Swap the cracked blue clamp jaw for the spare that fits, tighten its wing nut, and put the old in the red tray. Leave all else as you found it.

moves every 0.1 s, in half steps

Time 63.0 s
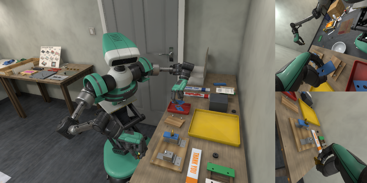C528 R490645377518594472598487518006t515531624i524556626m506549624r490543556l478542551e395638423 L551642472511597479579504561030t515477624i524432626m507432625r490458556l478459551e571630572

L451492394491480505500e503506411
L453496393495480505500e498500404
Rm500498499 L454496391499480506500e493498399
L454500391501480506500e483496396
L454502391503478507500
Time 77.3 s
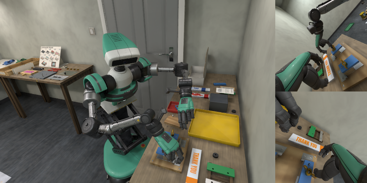C528 R524658385500600500576500435047t517516624i524578625m507578625r490540566l479539560e429641421 L549643418512593466539527588052t515487624i524420625m506420625r490460566l478461560e569616537

R471500552500520500500t496497500
R502500559502520500500
R535500545502520502500t499495501
R553500521500520502500t501496501
R557500487500520500500t503497501
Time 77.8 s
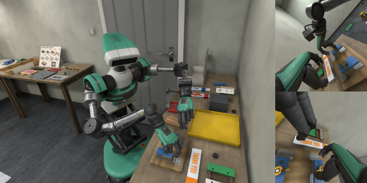C528 R528659394500600500564500423054t511510624i524578625m507578625r490540566l479539560e431643422 L548643418512593466539527588052t515487624i524420625m506420625r490460566l478461560e569616537

R543500461500520500500
R514498440500520500500t505502500
R482498436498520500500t503504500
R451498453498520500500t501505500
R435500479500520500500t499505500
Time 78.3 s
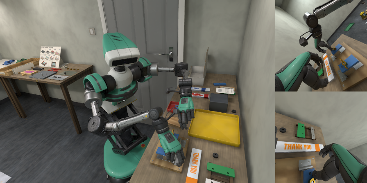C528 R526658382500600500549500413053t519510625i524578625m507578625r490540566l479539560e437640423 L549643418512593466539527588052t515487624i524420625m506420625r490460566l478461560e569616537

R435500513500520500500t497504499
R448500542500520500500t495502499e456512495
R480502559500520500500
R511502557500520502500t497497500
R536500539500518502500t499496500
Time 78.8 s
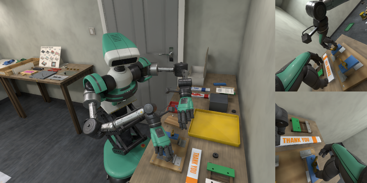C528 R519659392500600500532500405048t513515624i524578625m507578625r490540566l479539560e430643422 L548643418512593466539527588052t515487624i524420625m506420625r490460566l478461560e569616536

R546498516500514502500t500495500
R541498497
R531496487t504497501
R523496484500500498500t508500501
R517496485t510503501
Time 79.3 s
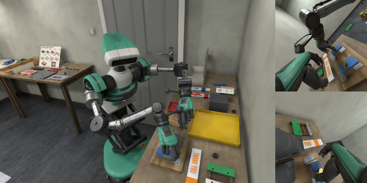C528 R527659390500600500528500404058t509505624i524578625m507578625r490540566l479539560e439641424 L548642418512593466539527588052t515487624i524420625m506420625r490460566l478461560e569616536

R512496490t510506501
Rt511509501
Rt512511501
R505498497t512513501
Rt512515501
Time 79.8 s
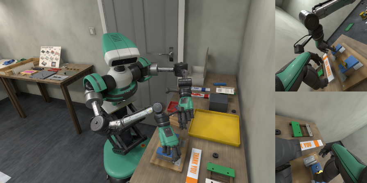C528 R527658390500600500528500404060t512504624i524578625m507578625r490540566l479539560e440640424 L548642419512593466539527588052t515487624i524420625m506420625r490460566l478461560e569616537

Rt512516500
R507500493t512517500
R511500486t512518500
R514498480
R513498474t511520499
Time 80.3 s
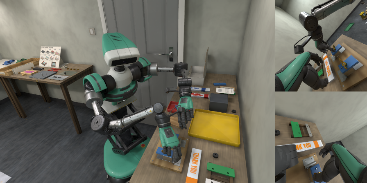C528 R528658388499600500528501404062t513501624i524578625m507578625r490540566l479539560e441640424 L548642419512593466539527588052t515487624i524420625m506420625r490460566l478461560e569616537

R513500474t512523499
Rt512527499
Rt511531499
Rt511533498
Rt511535498
Rt512537497
Rt512538497
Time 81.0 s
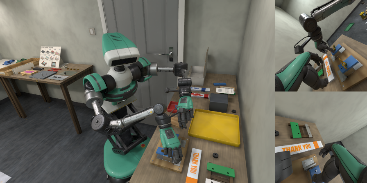C528 R528658387500600500529501404064t514499624i524578625m507578625r490540566l479539560e442639424 L548642419512593466539527588052t515487624i524420625m506420625r490460566l478461560e569616537

Rt511539496
Rt511540496
Rt511540495
Rt511541495
Rt511541494
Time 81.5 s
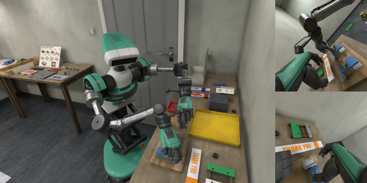C528 R528658387500600501529501404063t514501624i524578625m507578625r490540566l479539560e442639424 L548642419512593466539527588052t515487624i524420625m506420625r490460566l478461560e569616537

R505498495t511541494
R501498508t511541493
R497488518t511540493
R494472521t510535493
R490442510496500497500t507528494
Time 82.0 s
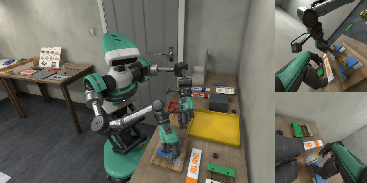C528 R527655392500600500528499404030t525533620i524578625m507578625r490540566l479539560e440640424 L549643418512593466539527588052t515487624i524420625m506420625r490460566l478461560e569616537

R479420494494496497500t500513497e488466486
R458424483487488494500t493484505
R437444475479480492500t491477506
R426464471475476490500t493481504
R424468469475476490500t496490501
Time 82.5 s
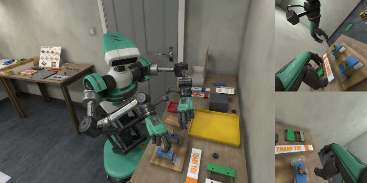C528 R514640385508599485541483410045t516518625i524578625m507578625r490540566l479539560e427637420 L549643418512593466539527588052t515487624i524420625m506420625r490460566l478461560e569616537

R430468470475478490500
R436470473477480490500
R451478479483484493500
R466486486489490494500
R485492493494494497500
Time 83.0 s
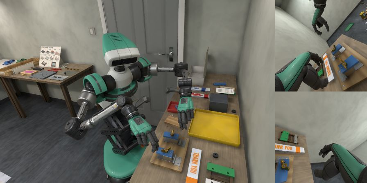C528 R502635379518594472550467420048t515515625i524578625m507578625r490540566l479539560e406638420 L549643418512593466539527588052t515487624i524420625m506420625r490460566l478461560e569616537

R494496497
hold
hold
hold
hold
